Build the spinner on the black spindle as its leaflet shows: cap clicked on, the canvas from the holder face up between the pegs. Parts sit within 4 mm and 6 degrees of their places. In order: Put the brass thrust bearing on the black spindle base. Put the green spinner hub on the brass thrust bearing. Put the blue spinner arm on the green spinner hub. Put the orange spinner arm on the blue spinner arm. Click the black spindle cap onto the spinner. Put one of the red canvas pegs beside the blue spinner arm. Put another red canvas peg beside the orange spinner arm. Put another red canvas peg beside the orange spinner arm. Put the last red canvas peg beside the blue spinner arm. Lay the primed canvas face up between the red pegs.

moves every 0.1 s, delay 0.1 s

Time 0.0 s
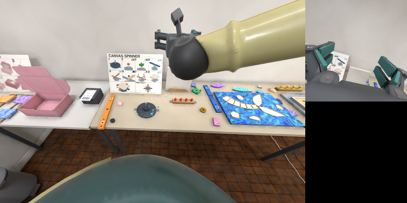C546 R521528363503507600600499497112e617475256

hold
B499500506
B495500519
R499500500 B490500537
R497500500 B487499552
B485499561
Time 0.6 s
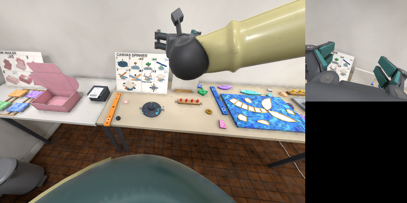C546 R521528363503507600600500497112e618475254

R499500501 B485499562
B486499557
B489499545
B493500527
hold
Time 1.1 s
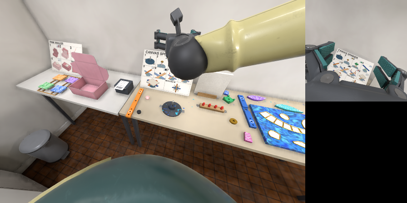C546 R521528363503507600600499497112e617475255

R503500500
hold
hold
hold
R500500500
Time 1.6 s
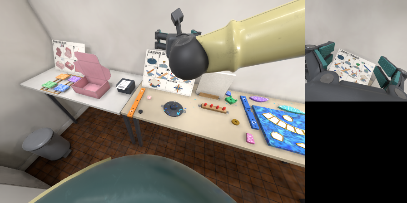C546 R521528364503507600600499497112e617475256

R503500501
R507501502499501500500
R513503503498502501500e511508500
R520505504497503501500e517513500
R527507506496504501500e521516499
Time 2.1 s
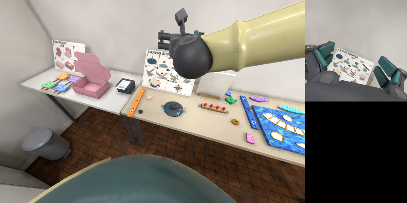C546 R526529364505509599600500495112e620477255

R532509507495505501500e525519498
R537512508494506501500e528523497
R543516508493506502500e532527495
R548520507492506502500e534530493
R552524505491507502500e535533491
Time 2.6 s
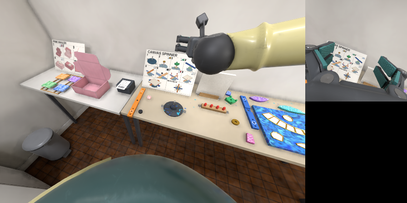C546 R545536368514520597599502486112e634488254

R554528504490507502500e536537489
R556532503489507503500e536539486
R559537500488507503500e535541484
R559541496487506503500e534542481
R558544493487506503500e532543479
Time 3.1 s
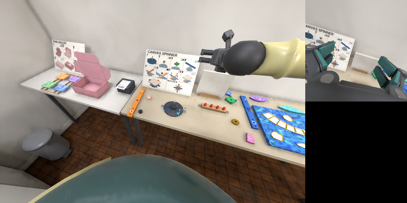C546 R575553370524540588596502473112e653508247

R557546491487505503500e529543477
R555549488486505503500e527543475
R552549484486505504500e523541474
R548550481487504504500e520540473
R544548479488503504500e518537471
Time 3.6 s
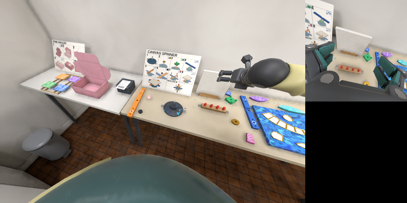C546 R605579363528562573594500465112e668531234

R540546478488503504500e515533472
R535544478489502504500e511530474
R530541478490502504500e509527475
R526536478491502504500e507524477
R522530480492501503500e505519480
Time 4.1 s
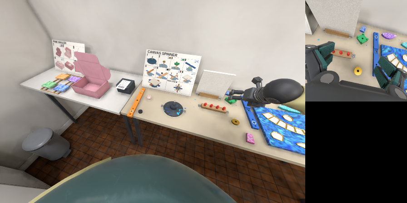C546 R624603351525577559592500461112e676549219

R518526483493501503500e504516483
R514521486495501502500e503513486
R509514490496501502500e502508490
R505509494
hold
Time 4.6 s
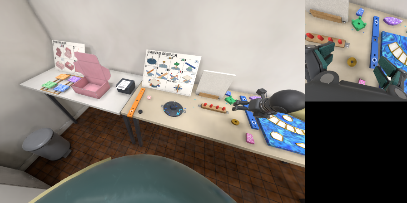C546 R632615344522584550592500460112e678558211

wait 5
R499499500
hold
hold
R499512501500500500460
R498526502500500500460
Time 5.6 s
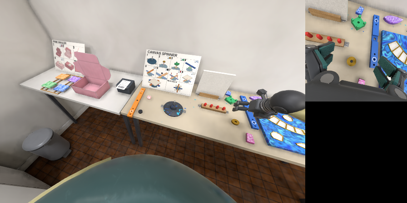C546 R633615343522584550592500460112e678558210

R499538502500500500460
R499542501499499500467
R499535500e501517505
R499524500
R499512500
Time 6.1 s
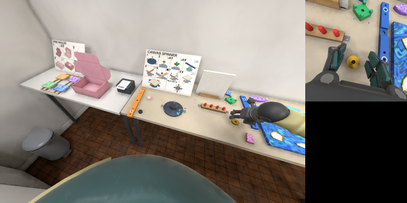C546 R632633344521584549592500460064e679565213

R499504500
hold
hold
R500500500500500500460
R500500500500500500460
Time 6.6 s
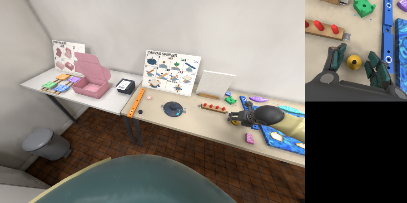C546 R632636344521584549592500461064e679567213

R500500500500500499460
R499499500500500499460
R499499500500500500490
R500500500500500500490
R500500500500500500490
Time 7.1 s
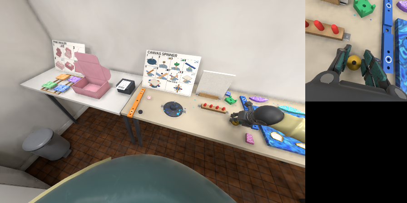C546 R632637344522584550592500461038e679567213

hold
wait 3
R498491500
R494483502
R480481506500498500500
R466484510500497500500
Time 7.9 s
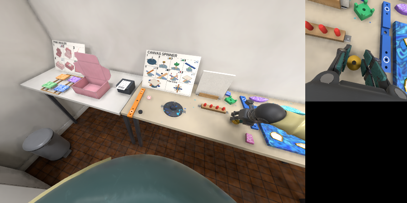C546 R630632344521584550592500461038e679565214

R456486514500496500500
R451488515500495500500e494494538
R449488515500494500500e493495539
R450488515500494500500
R450488516500495500500
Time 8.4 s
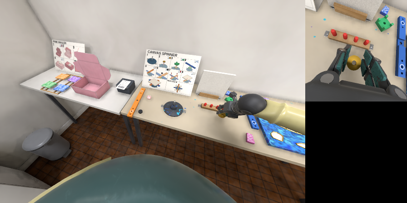C546 R606625351517584551595500469038e676560231

R450488515500495500500
R450488515500495501500e485492542
R450489515500494501500e483493542
R450490515500494500500e481493543
R449489515500494500500
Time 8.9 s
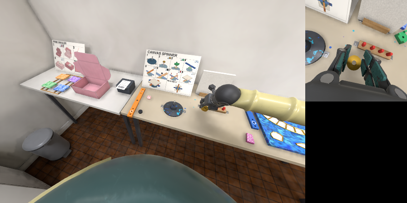C546 R580619360512584553598500479038e668555254

R449489515500495500500
R450489515500495500500
R450490515500495501500e473494540
R450491515500494501500e474497537
R454495513500495500500e473497535
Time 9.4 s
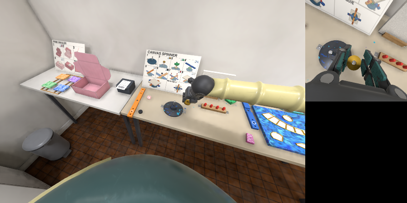C546 R553614368507585553599500488038e654550277

R460497512501496500500
R469499509501496500500
R479500506
R490500503
R496500501500499501500
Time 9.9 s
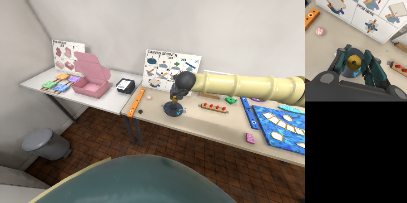C546 R536612373504584554600499494038e642548292

hold
hold
hold
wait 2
R500500499
hold
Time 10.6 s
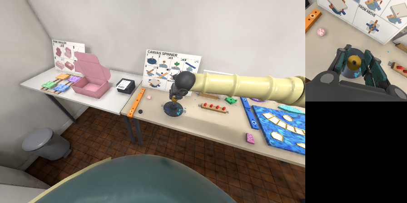C546 R535612373502584554600500495038e642548292

hold
hold
R503503500
R505506500
R503508500
R501508500
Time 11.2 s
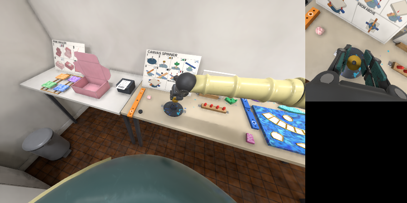C546 R537614373502584554600500495038e643549291

R499511500
R500515500
R500517500
R500516500
R500515500
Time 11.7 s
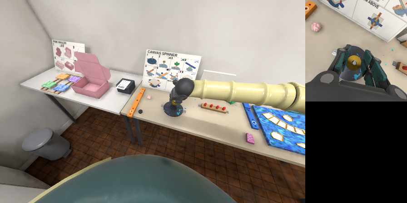C546 R537621373502584554600500495038e643553292

R500515500e499512503
R500512500e500511502
R501508500
hold
hold
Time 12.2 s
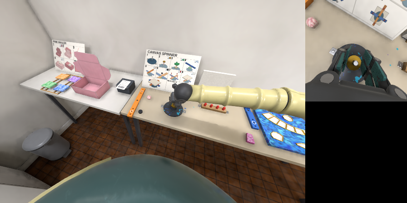C546 R537627373502584554600500495038e643558293

R500502500500501500538
hold
hold
hold
R500499500
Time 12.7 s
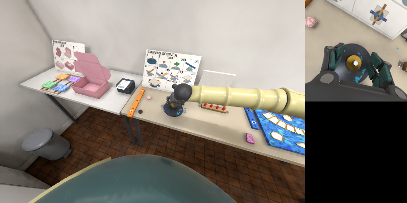C546 R537628373503584554600500494076e643558293

hold
hold
hold
R500490500
R502479500
R510469501500498499500
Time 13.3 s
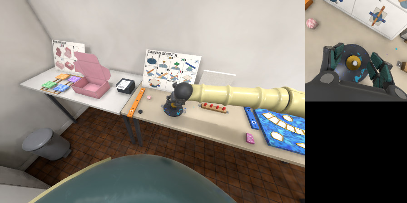C546 R537625373503584554600500494076e643557293

R520465502500496500500
R535469503500495500500e525488467
R547479503500494500500e531496459
R553489504501493500500e532503456
R555496504501493500500e531508455
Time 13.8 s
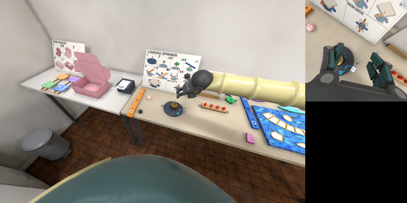C546 R554611374499584554600500503076e652549280

R555502503501494500500e527511457
R555505503501494500500e524513459
R555507503500494500500
R555509502500494500500
R554509502501495500500
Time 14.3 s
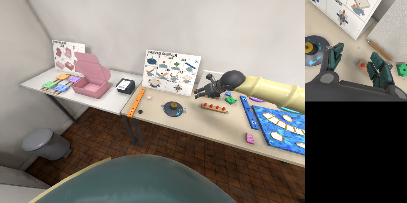C546 R583613376492583555599500515076e667555257

R554508501501495500500
R554507502500494500500e512513469
R555507504500494500500e510515473
R554507506501494500500
R554507509501493500500
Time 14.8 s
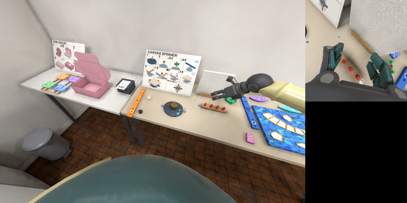C546 R613617377485583554597501526076e674562240

R552508512501493500500
R550509516501493499500
R546509518501493499500
R539508519501494500500e498514511
R529506516501495500500e498513510
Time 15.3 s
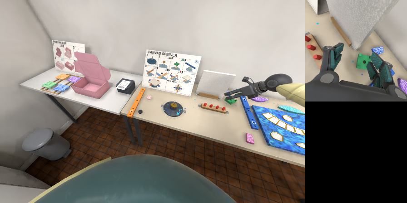C546 R639622385477582553592501539076e675567237

R519504512500497499500e498510508
R510501507500499499500
hold
hold
hold
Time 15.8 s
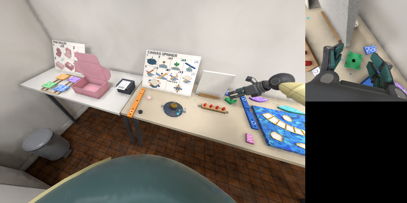C546 R647624390475582552591500542076e674572241

hold
hold
hold
R499499501
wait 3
R498508502
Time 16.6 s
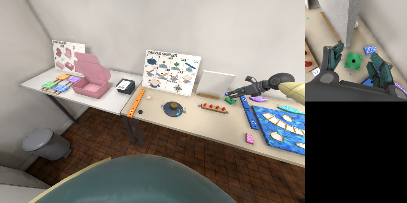C546 R647624390476582552591500542076e674572241

R497516504500499500500
R497523503
R498525502
R499522500
R500515500
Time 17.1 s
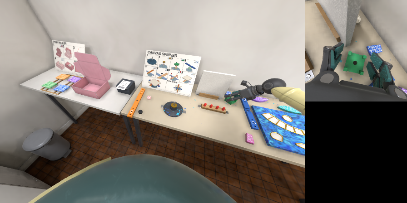C546 R645634391475582552590500543076e674576243

R500507500
hold
hold
R500500500500500500460
R500500500501500500460
